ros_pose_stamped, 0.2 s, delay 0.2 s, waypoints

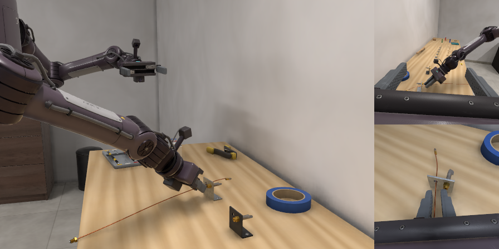R 586 -168 40, 64 42 -64, 55 -84 0, 15. L 493 115 335, 17 -98 -7, -99 -17 -2, 110. Camera 355 -1006 373, 23 95 -19, 97 -24 -1
right_pose: {position: {x: 0.5861, y: -0.1681, z: 0.0397}, orientation: {x: -0.867, y: -0.261, z: -0.406, w: 0.120}}
right_gripper: {position: 0.0149}
left_pose: {position: {x: 0.4934, y: 0.1150, z: 0.3352}, orientation: {x: 0.554, y: -0.478, z: 0.525, w: 0.435}}
left_gripper: {position: 0.1100}

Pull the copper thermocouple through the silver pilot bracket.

right_pose: {position: {x: 0.5863, y: -0.1678, z: 0.0403}, orientation: {x: -0.868, y: -0.259, z: -0.405, w: 0.125}}
right_gripper: {position: 0.0210}
left_pose: {position: {x: 0.4931, y: 0.1151, z: 0.3348}, orientation: {x: 0.554, y: -0.478, z: 0.525, w: 0.434}}
